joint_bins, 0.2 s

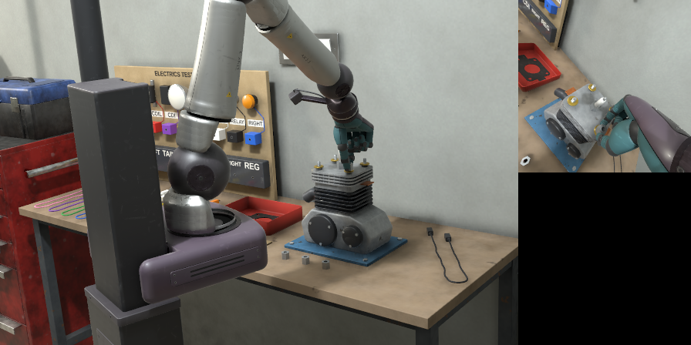R joints 25 15 33 117 24 19 -48, 493 104 1018, -1 0 -100, 84 54 -1, 4, tips 14 33 124, 16 60 125, 7 44 68, -10 40 61, -21 40 55. Torso joints 696. Base. Camera -523 -1169 1451, 50 82 -26, 84 -54 -7

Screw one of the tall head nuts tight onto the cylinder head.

66 120 71 133 82 117 215 0 128 128 128 128 128 128 128 128 127 128 128 127 128 129 127 128 128 128 128
